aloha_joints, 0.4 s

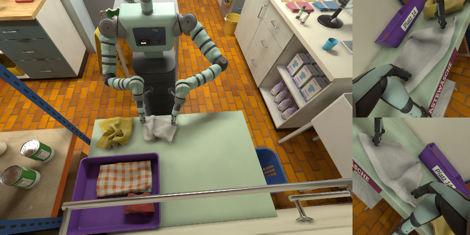R joints 39 17 -33 108 49 -120 87, 493 -72 859, -4 0 -100, 100 0 -4, 81, tips 13 -9 103, 18 87 105, 3 89 105. L joints 58 49 -58 104 65 -77 68, 524 122 859, -5 2 -100, -93 36 5, 81, tips 12 9 104, 18 -88 104, 3 -89 105. Torso joints 241. Base. Camera 1023 79 1716, -50 5 -86, 8 100 1
[1.007, 0.851, -1.006, 1.822, 1.139, -1.340, 1.186, 1.00, 0.012, 0.009, 0.104, 0.018, -0.088, 0.104, 0.003, -0.089, 0.105, 0.677, 0.304, -0.584, 1.880, 0.854, -2.086, 1.520, 1.00, 0.013, -0.009, 0.103, 0.018, 0.087, 0.105, 0.003, 0.089, 0.105, 0.241, 0.000, 0.000, 0.000]

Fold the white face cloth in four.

[0.971, 0.871, -1.011, 1.936, 1.096, -1.473, 1.425, 1.00, 0.012, 0.009, 0.104, 0.018, -0.089, 0.104, 0.003, -0.087, 0.106, 0.656, 0.291, -0.590, 1.912, 0.856, -2.124, 1.543, 1.00, 0.013, -0.009, 0.104, 0.017, 0.086, 0.105, 0.004, 0.088, 0.105, 0.241, 0.000, 0.000, 0.000]
